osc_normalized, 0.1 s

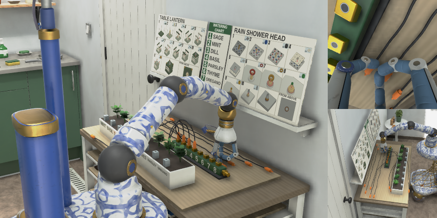R 625 194 879, -4 0 -100, 100 0 -4, 4, tips 0 -15 139, 7 -3 122, -7 -2 122. Base. Camera -423 -1028 1623, 50 81 -31, 85 -53 0

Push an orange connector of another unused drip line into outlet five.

[0.002, -0.018, -0.008, 0.000, 0.000, 0.000, 0.98, 0.000, 0.000, 0.000, 0.000, 0.000, 0.000, 0.000, 0.000, 0.000, 0.000, 0.000, 0.000]
